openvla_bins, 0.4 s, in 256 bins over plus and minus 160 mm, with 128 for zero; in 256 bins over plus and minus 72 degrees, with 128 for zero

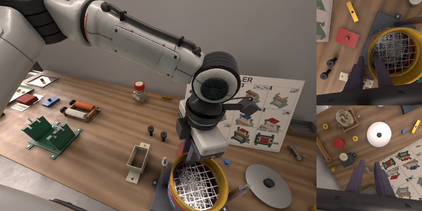R 469 54 253, 0 73 68, -63 -53 57, 25. L 86 147 366, 0 73 68, 20 67 -72, 25. Base. Head 17 43. Camera 515, 0 -73 -68

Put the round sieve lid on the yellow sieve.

108 156 151 128 124 124 79 118 102 112 128 128 128 49 128 128 128 128 128
